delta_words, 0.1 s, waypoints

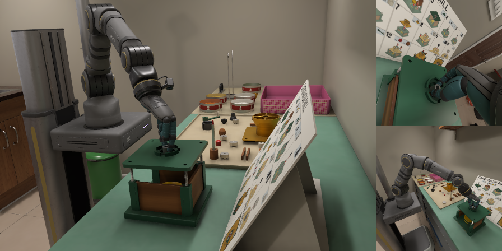R -64 252 690, -2 100 -4, 50 -2 -87, 2, tips 13 33 104, 12 57 105, 5 38 53. Base. Camera 1203, -2 29 96, 100 6 0

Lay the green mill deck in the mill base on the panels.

R left 1 up 1 away 7 tipnear 1 ccw 1 tipleft 1 close 2t504531482i506467484m500500500 B500499499
